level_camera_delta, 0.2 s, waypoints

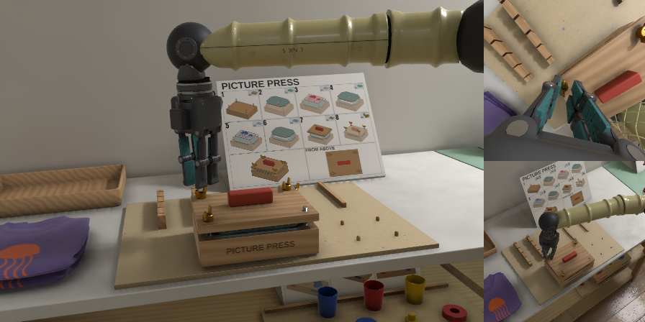R -87 245 823, 0 100 0, 73 0 -68, 20. Base. Camera 376, -1 26 97, 100 4 0

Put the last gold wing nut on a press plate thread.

R525485530500500500500 B500500500
